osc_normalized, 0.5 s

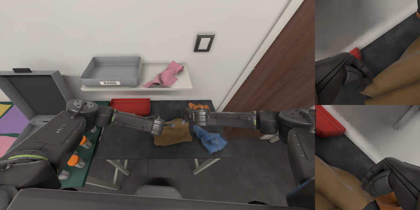R 536 -137 84, 6 9 -99, 98 20 8, 0, tips 13 37 103, 18 47 105, 3 45 104, -10 41 102, -23 43 92. L 500 24 67, 9 -6 -99, -97 -24 -7, 0, tips 13 -40 101, 18 -47 105, 3 -46 104, -11 -44 102, -23 -44 92. Base. Camera 131 3 708, 63 4 -78, 6 -100 0

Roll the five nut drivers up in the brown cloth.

[-0.193, -0.030, 0.089, 0.018, -0.052, 0.005, 1.00, 0.000, 0.000, 0.000, 0.000, 0.000, 0.000, 0.000, 0.000, 0.000, 0.000, 0.000, 0.000, 0.000, 0.000, 0.000, -0.137, -0.017, 0.066, 0.003, -0.051, -0.043, 1.00, 0.000, 0.000, 0.000, 0.000, 0.000, 0.000, 0.000, 0.000, 0.000, 0.000, 0.000, 0.000, 0.000, 0.000, 0.000, 0.000, 0.000, 0.000]
